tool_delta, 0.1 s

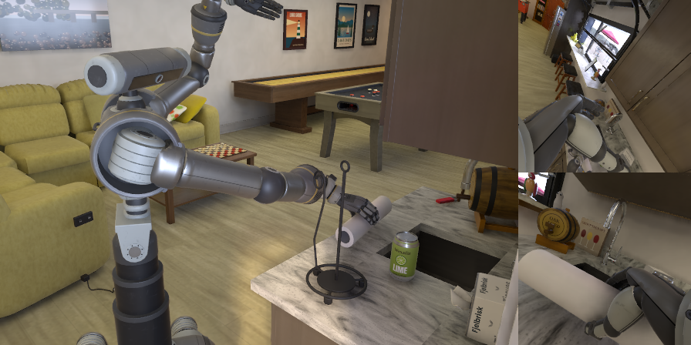R 348 594 1239, 48 87 11, 75 -35 -56, 54, tips 14 6 105, 17 74 105, 3 72 105, -11 71 102, -24 74 91. L 22 -50 1359, 47 29 -83, -83 -17 -53, 81, tips 13 10 103, 18 -89 104, 3 -89 105, -11 -90 102, -24 -88 86. Camera 664, 0 33 94, 100 -1 0

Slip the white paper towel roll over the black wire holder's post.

R523497460500500500485t498513499i500494500m500497500r501496500l500500501 L500500500
